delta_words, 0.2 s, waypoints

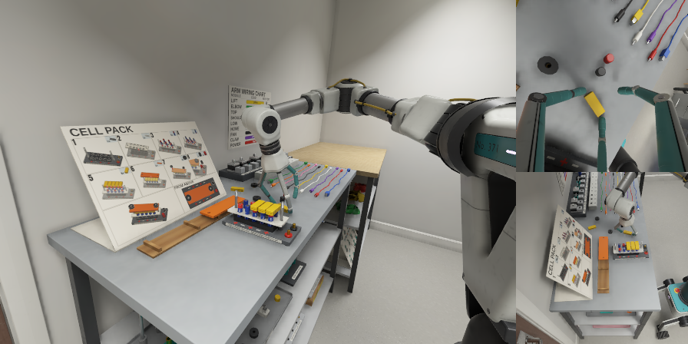R 109 303 722, 32 91 25, 90 -20 -39, 72, tips 0 -42 199, 36 21 199, -37 22 199. Base. Camera 325, 1 27 96, 100 -5 0

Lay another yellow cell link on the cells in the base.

R down 2 tipaway 0 close 8t500505500i495497500m505496500 B500501500
